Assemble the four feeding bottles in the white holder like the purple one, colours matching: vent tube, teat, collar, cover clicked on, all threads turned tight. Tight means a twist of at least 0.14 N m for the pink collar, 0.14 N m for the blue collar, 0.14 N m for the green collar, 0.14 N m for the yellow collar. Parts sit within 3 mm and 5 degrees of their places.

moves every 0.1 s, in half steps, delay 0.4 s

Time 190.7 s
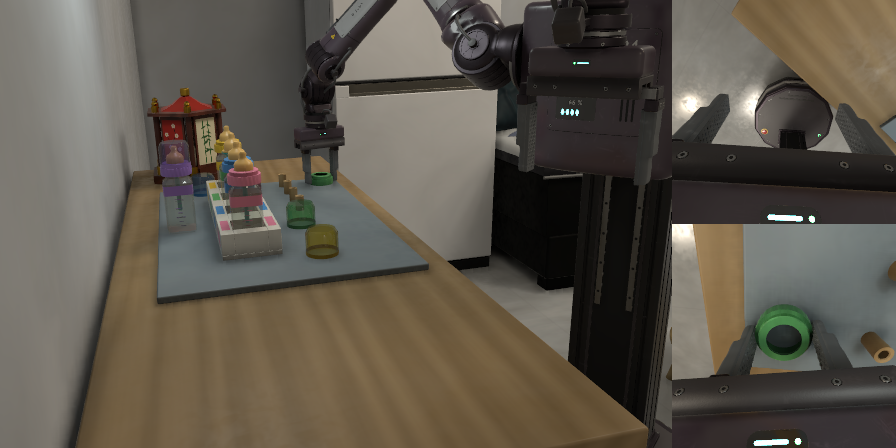C517 R490593628500600500410500457055e544471604 L565542416500600500423500563110e640465430

R487462477500460500500
R475458459499436502500
R469454446499418502500
R465452438500406500500
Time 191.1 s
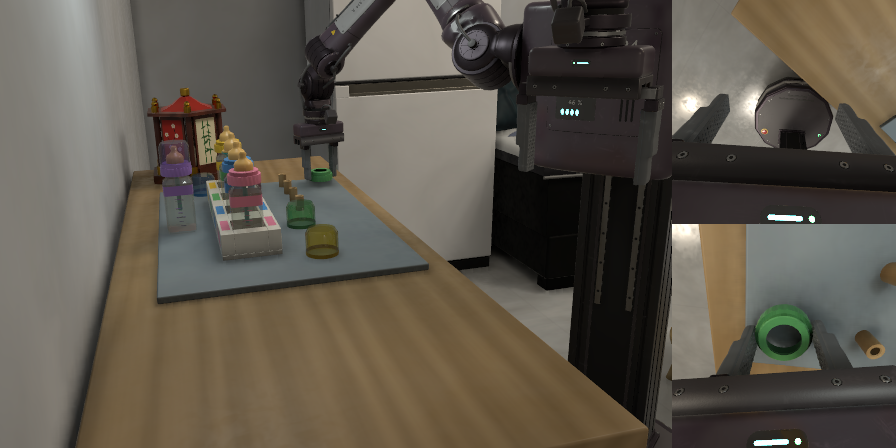C517 R489587626500600500415500448055e545469601 L565542416500600500423500563110e640465430

R463448437500402500500
R463448437499400502500e500484478
R463448437499400502500e512500508
R463446439499402502500e504504508
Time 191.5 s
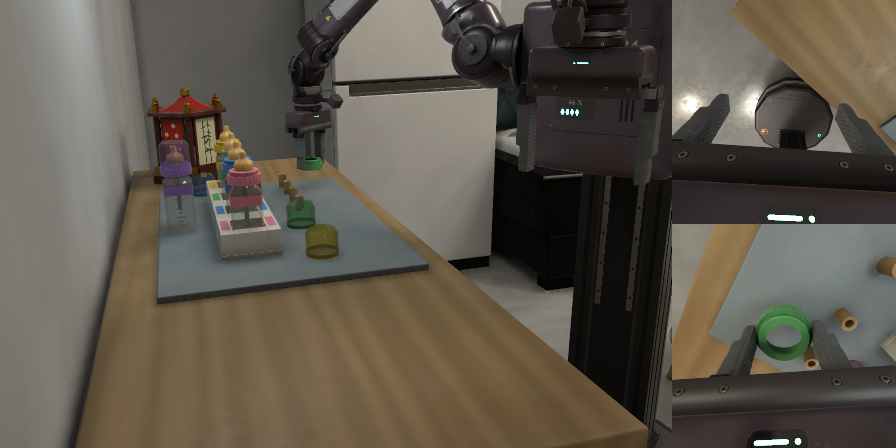C517 R482579615500600500455500411055e542462592 L565542416500600500423500563110e640465430

R463446439500402500500e493500496
R461446436500400500500e486498486
R461450436500400500500e480498479
R463452437500400500500e478496476
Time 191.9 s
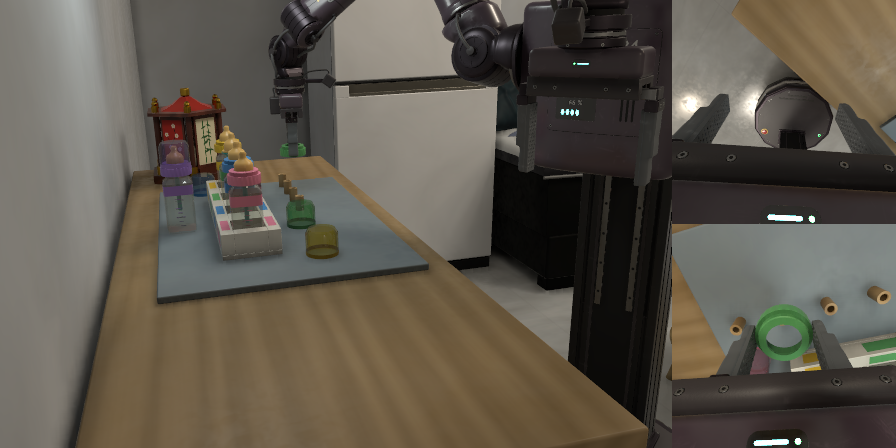C517 R472566600500600500537500407055e543459589 L565542416500600500423500563110e640465430

R463456439500402500500e474496471
R463458439500402500500e472498467
R465464438500400500500e470500466
R463470437499400502500e468500462
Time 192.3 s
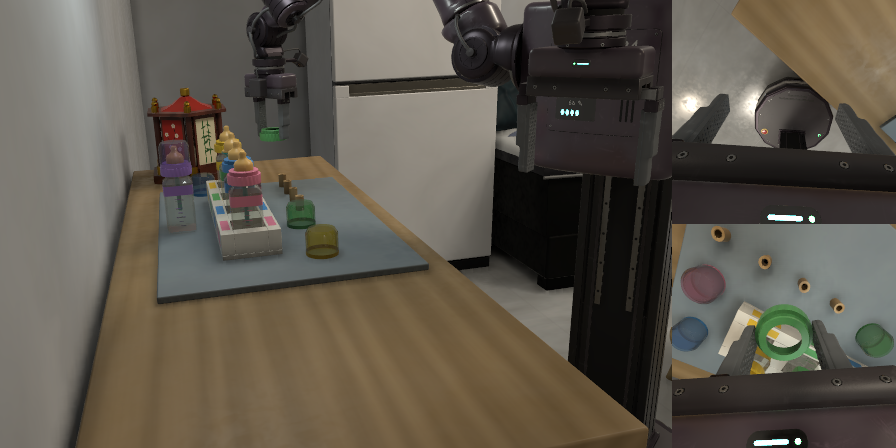C517 R463555585500600500591500459055e540458585 L565542416500600500423500563110e640465430

R463478439499404502500e466502461
R467484444500410500500e468506462
R475492454500426500500e472506467
R482498469499450502500e480506477
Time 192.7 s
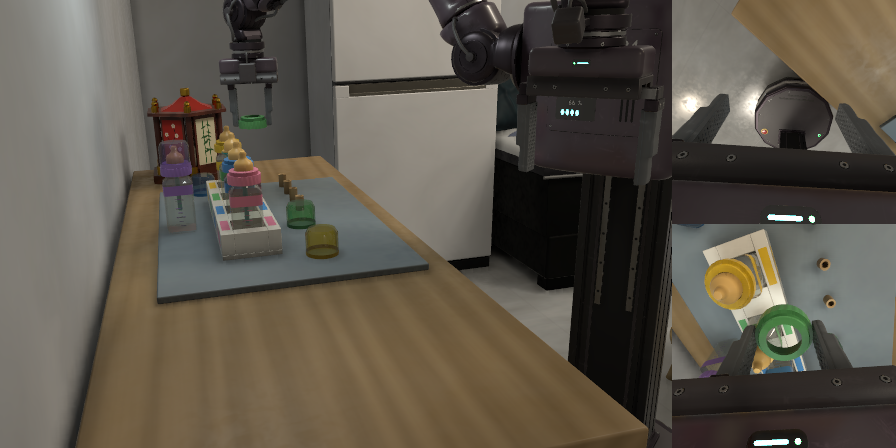C517 R454548571500600500595500533055e535458577 L565542416500600500423500563110e640465430

R492498483499472502500e487504487
hold
hold
hold
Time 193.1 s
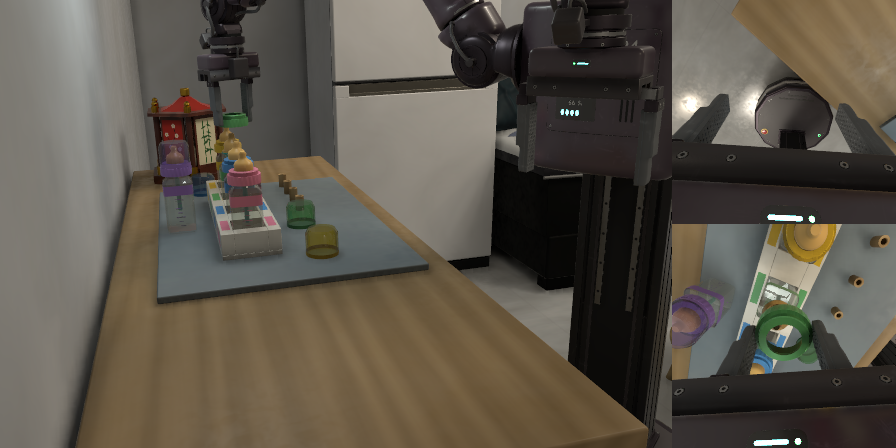C517 R449547563500600500570500571055e529458571 L565542416500600500423500563110e640465430

R502498501500500500500
hold
hold
R504512501
R504530501
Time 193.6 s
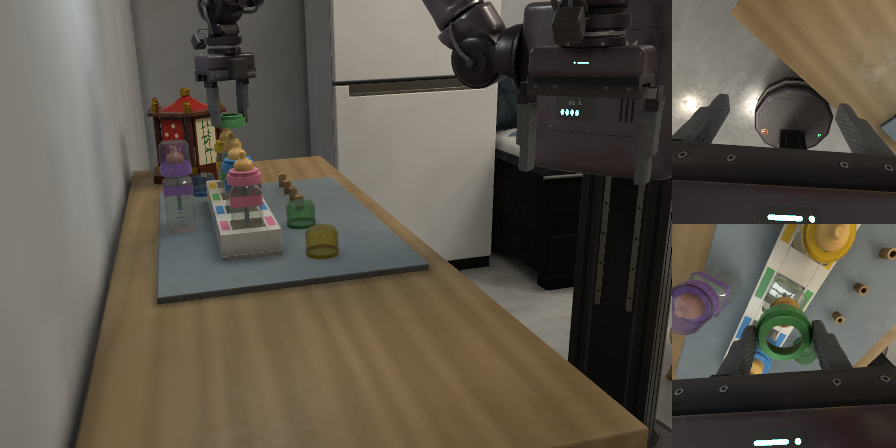C517 R449547562500600500567500574055e529458570 L565542416500600500423500563110e640465430

R503546499
R503556499
R504546501
R504530501
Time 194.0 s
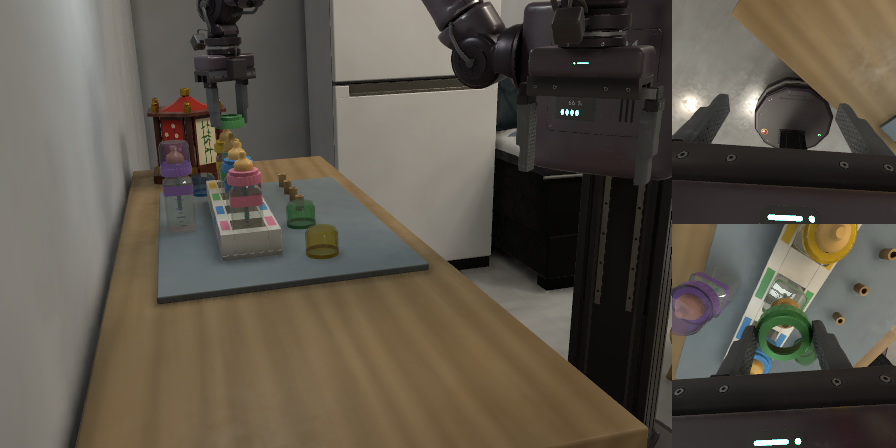C517 R449550562500600500567500574055e528459571 L565542416500600500423500563110e640465430

R503516499
R503508499500508500500
R503502499500546500500
R502502501500586500500
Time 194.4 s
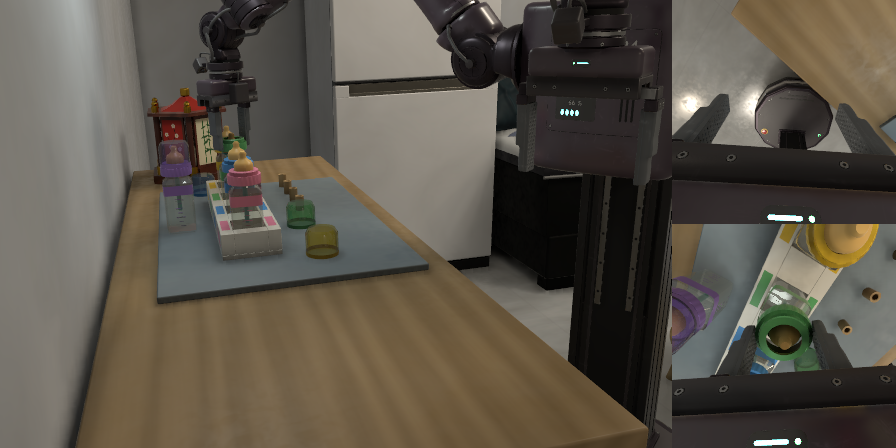C517 R449560562500600500567500574055e525463573 L565542416500600500423500563110e640465430

R502502501498606499500
R502502501499610502500
R504504501500610500500e485532533
R503504502500610500500
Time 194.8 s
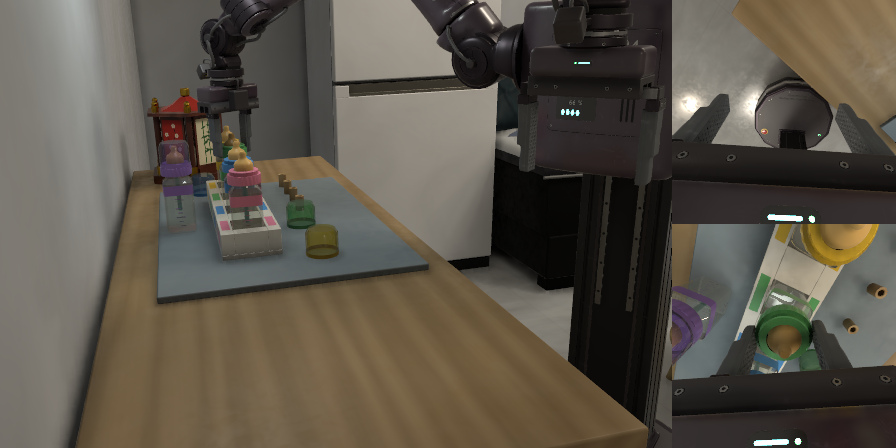C517 R449562562500600500582500557055e523465576 L565542416500600500423500563110e640465430

R502504501500612500500
R503504499500612500500
R504504501500610500500
R503504502498610499500e491520511
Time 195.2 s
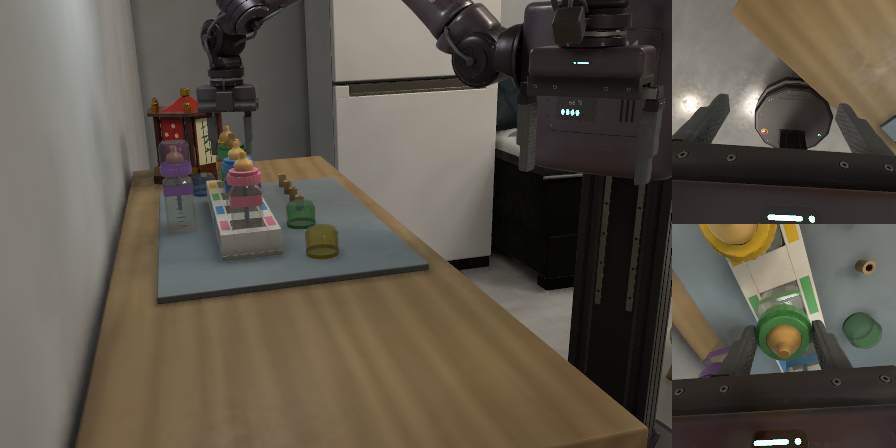C517 R449562562500600500598500478055e521471583 L565542416500600500423500563110e640465430

R503504502498610499500e494508501
R504504501500610500500e494508501
R503504499500610500500e496506499
R502504501500612500500e495502497
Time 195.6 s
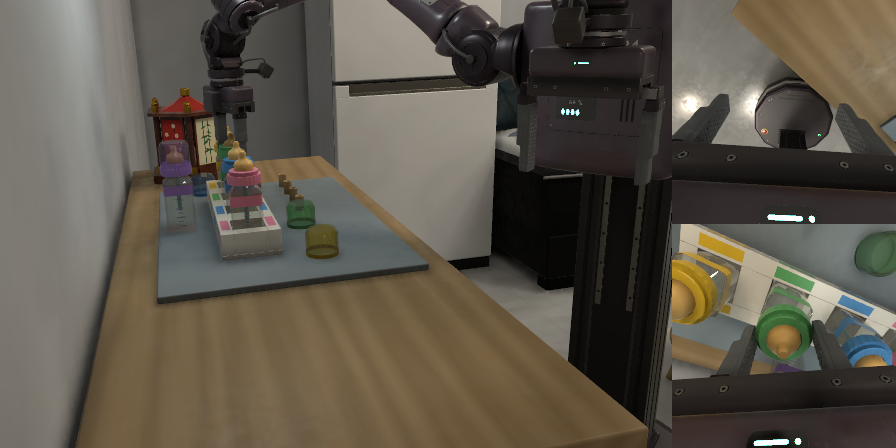C517 R449562562500600500549500413055e519476587 L565542416500600500423500563110e640465430

R503504502500610500500e497502498
R503504502498610499500e496504499
R503504502498610499500e496506499
R503504502500610500500e496506499
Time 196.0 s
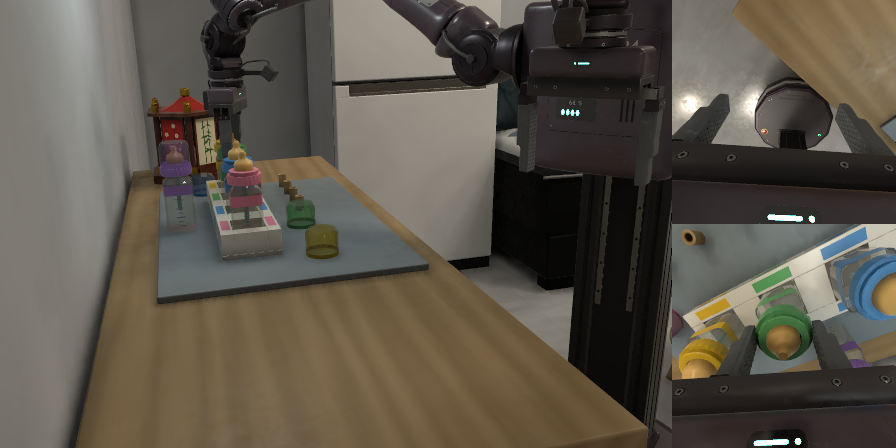C517 R449562562500600500459500409055e519476587 L565542416500600500423500563110e640465430

R504504501500612500500e496504499
R503504502500612500500e496500495
R503504502500610500500e494506498
R503504502500610500500e494508501
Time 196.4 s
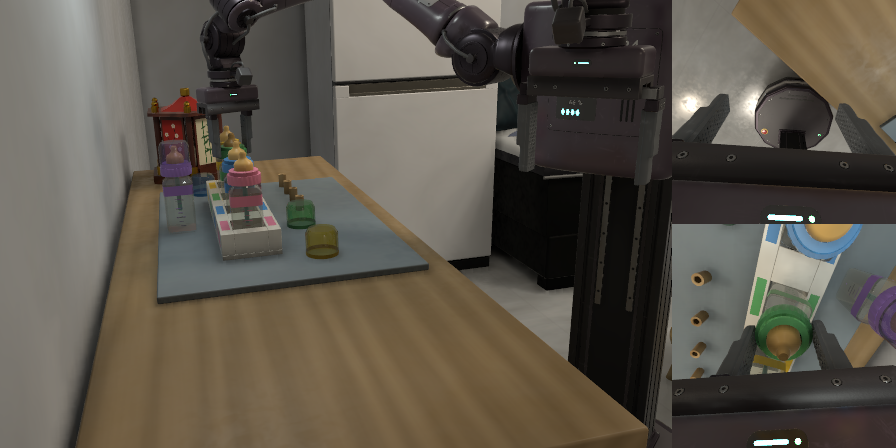C517 R449562562500600500409500458055e519476587 L565542416500600500423500563110e640465430

R503504502500610500500e495502497
R503504502500610500500e497498493
R503504502500610500500e496506499
R503504502500612500500e496506499
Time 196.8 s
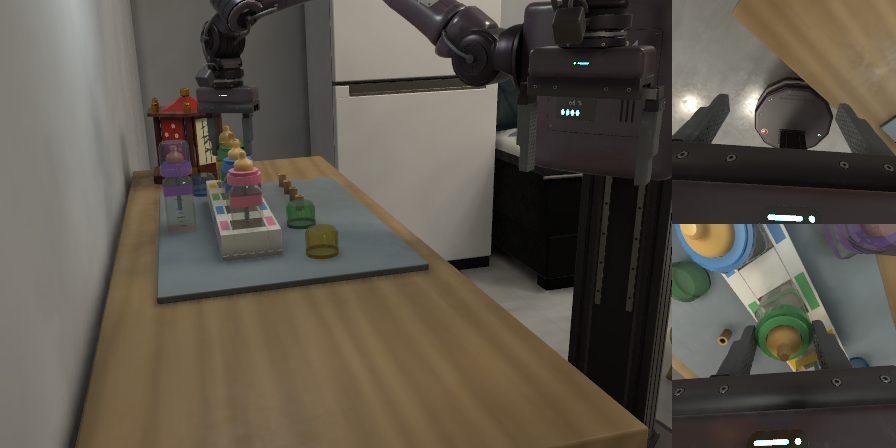C517 R449562562500600500408500539055e519477587 L565542416500600500423500563110e640465430

R503504502498612499500e495502497
R504504501498610499500e496506499
R504504501500610500500
R504504501500604500500
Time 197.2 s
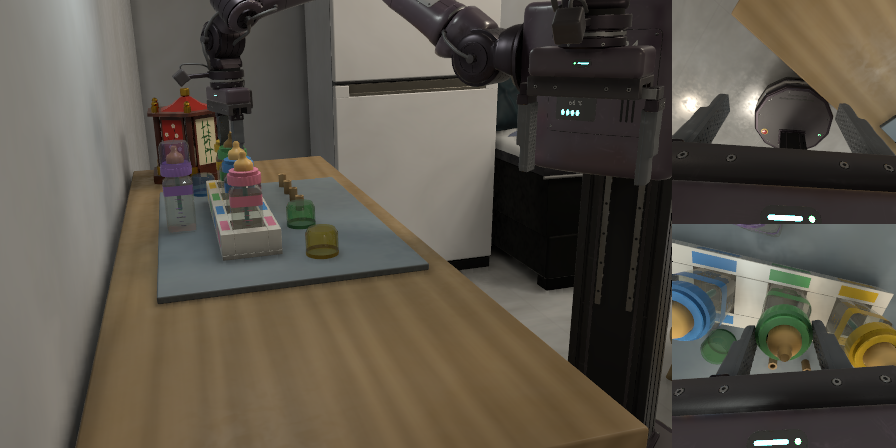C517 R449562562500600500467500594055e519477587 L565542416500600500423500563110e640465430

R503502502498564499500
R504502501498522499500
hold
hold
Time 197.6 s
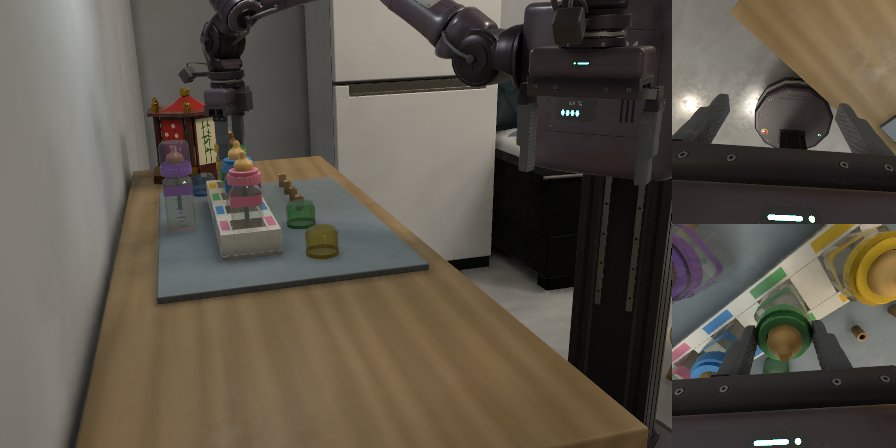C517 R449563562499600501547500588055e518480589 L565542416500600500423500563110e640465430

R503498499500500500500
hold
hold
hold
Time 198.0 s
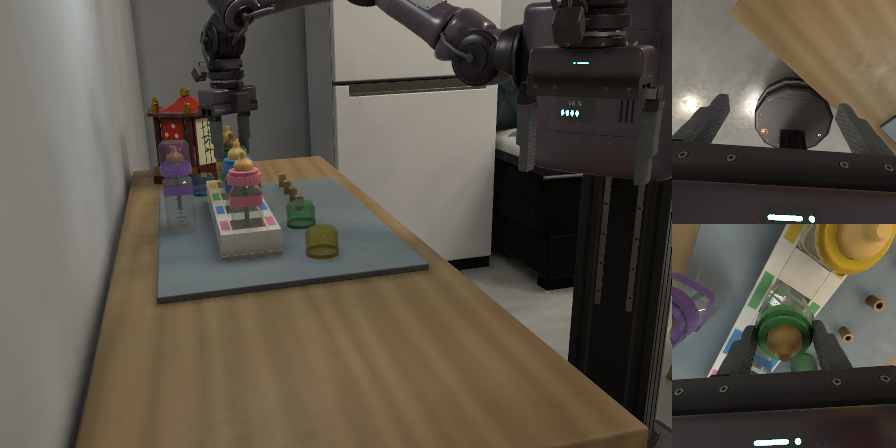C517 R449563562500600500563500578055e518481590 L565542416500600500423500563110e640465430

R503498502500500500511
hold
hold
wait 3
R503498499499498502500
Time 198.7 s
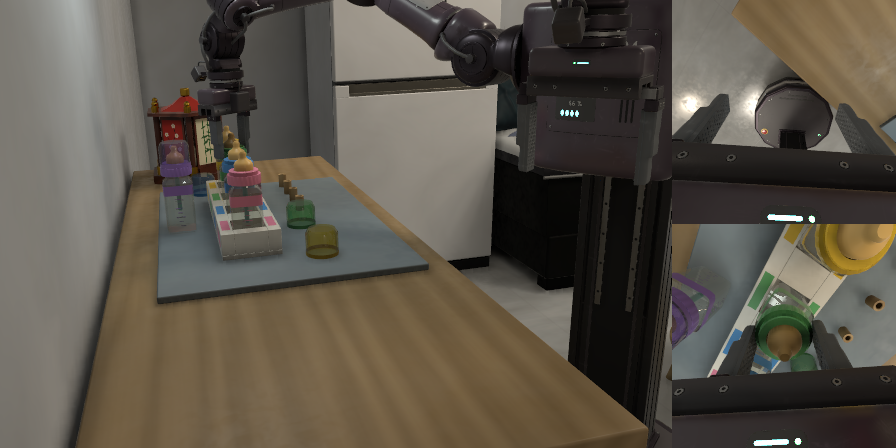C517 R449563562500600500563500578061e518480589 L565542416500600500423500563110e640465430

R503500499499464502500e504478483
R504502501500422500500
R504500501500402500500
R503498499500398500500
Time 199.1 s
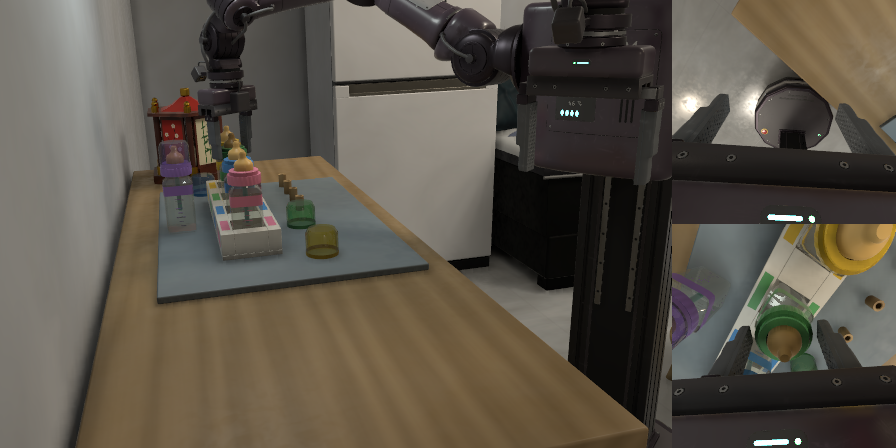C517 R449563562500600500562500578066e518480590 L565542416500600500423500563110e640465430

R503498502500396500500
R504498501499394502500
R503498499499394502500
R503496499502396501500e505474467
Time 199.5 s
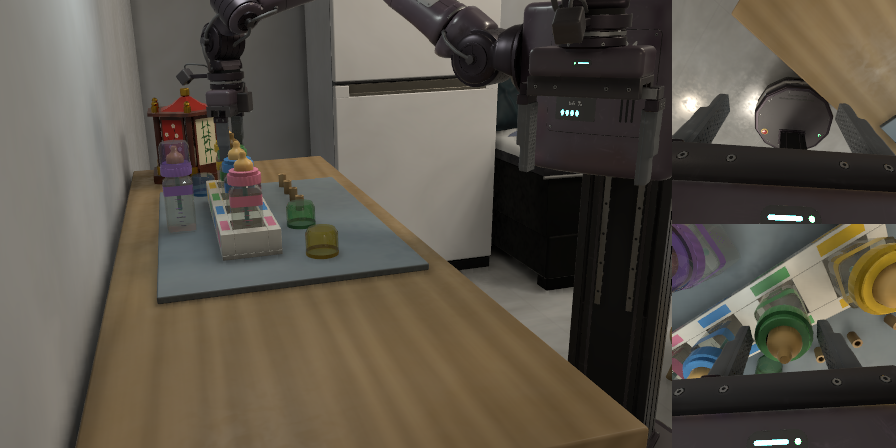C517 R449563562500600500500500600066e520474585 L565542416500600500423500563110e640465430

R503498502502396501500
R503498502500396500500e502488479
R503498499500396500500e497500493
R503498499499396502500e498502496
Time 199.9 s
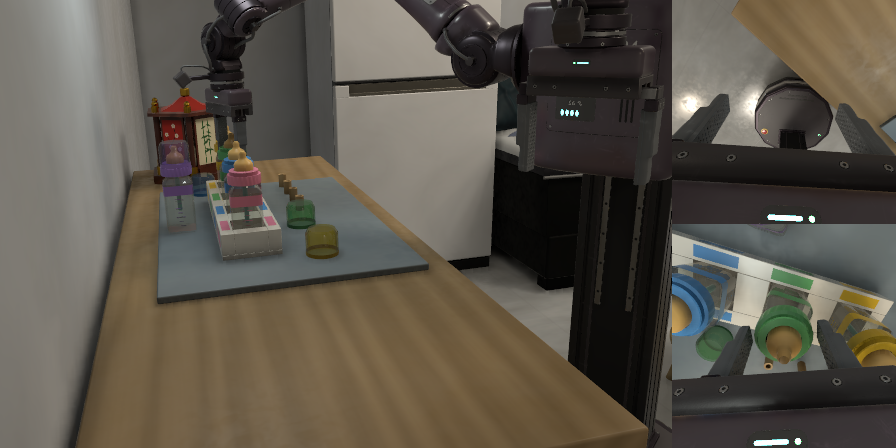C517 R449563562500600500428500569066e522469581 L565542416500600500423500563110e640465430

R502498501499396502500e498502496
R503496502500396500500e495502497
R503496499500396500500e494504498
R503498499500396500500e495502497
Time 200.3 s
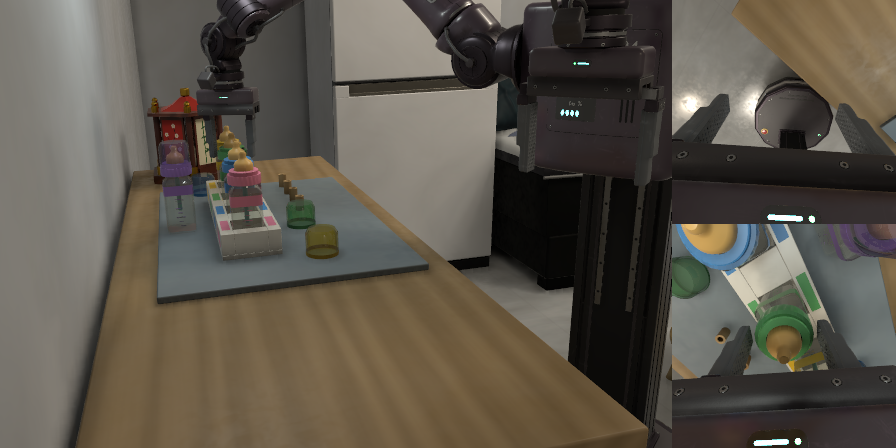C517 R449563562500600500400500496066e523467578 L565542416500600500423500563110e640465430

R503498499501394503500e497500493
R502498501501394503500e498500496
R504498501500396500500e494504498
R503498499500396500500e494504498
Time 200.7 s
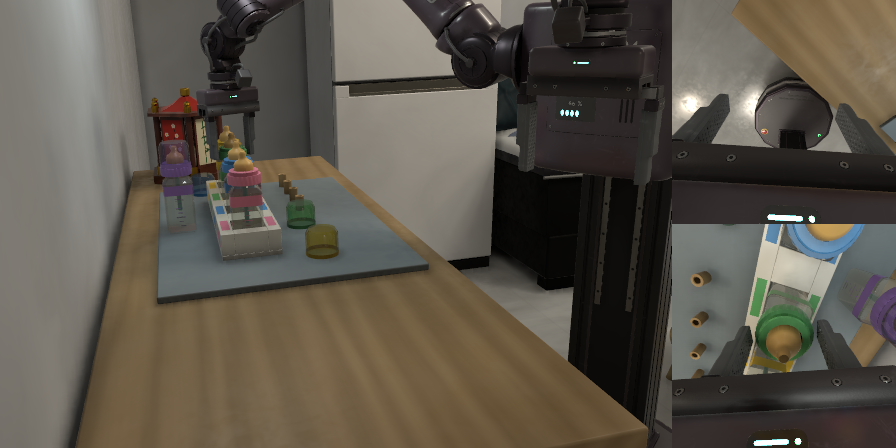C517 R449563562500600500440500420066e522467578 L565542416500600500423500563110e640465430

R503498499500396500500e496500495
R504498501500396500500e496502495
R503498502500396500500e498502496
R502498501499396502500e495502497
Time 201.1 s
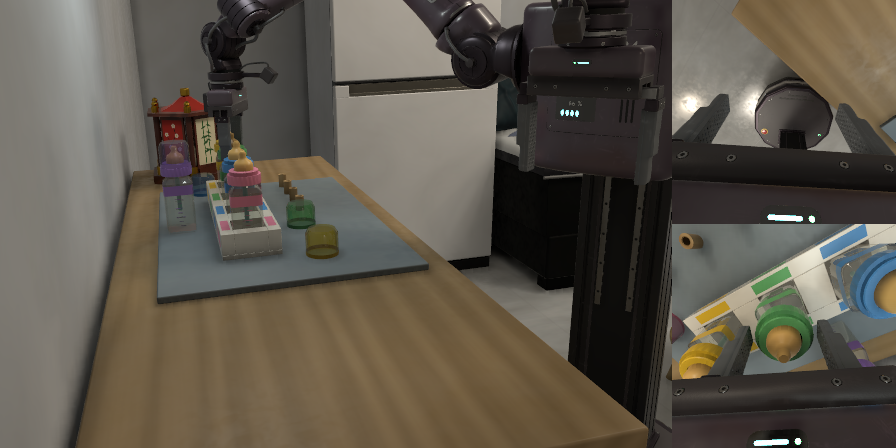C517 R449563562500600500506500400066e523467578 L565542416500600500423500563110e640465430

R502496501499394502500e495500497
R503498499500394500500e494504498
R503498499500396500500e495504497
R503498499500396500500e498498492
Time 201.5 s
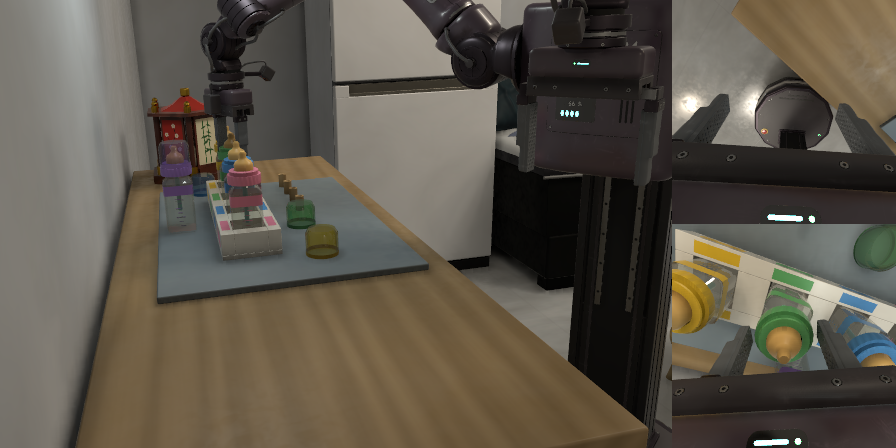C517 R449563562500600500582500442066e523467578 L565542416500600500423500563110e640465430

R504498501502396501500
R504498501499396502500
R502496501500396500500
R502498501500398500500
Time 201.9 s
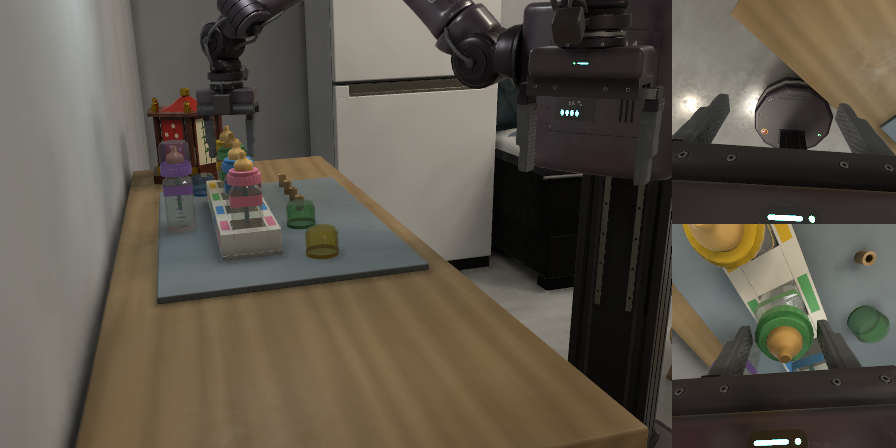C517 R449563562500600500598500519066e523467578 L565542416500600500423500563110e640465430

R504498501500432500500
R504498501499474502500
hold
R502498501500500500500
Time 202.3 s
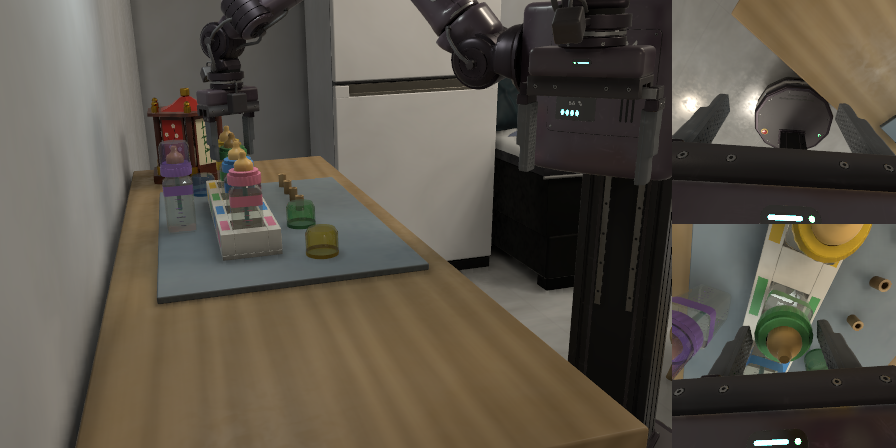C517 R449563562500600500559500581066e524462571 L565542416500600500423500563110e640465430

hold
hold
R503496499500500500485
hold
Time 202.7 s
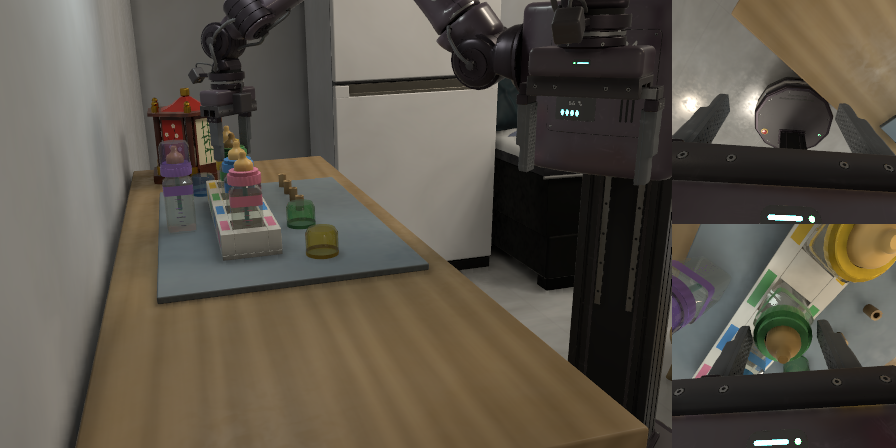C517 R449563562500600500554500584066e525462570 L565542416500600500423500563110e640465430

hold
hold
R504498501500500500494
hold
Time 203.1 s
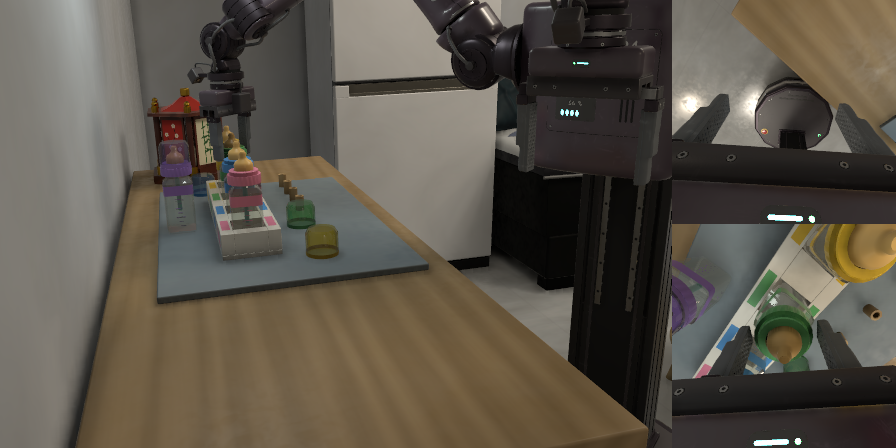C517 R449563562500600500554500584066e525462570 L565542416500600500423500563110e640465430

R503498499500504500500
R502498501500536500500
R502500501500576500500
R503500502500598500500e489524534
R504500501500602500500
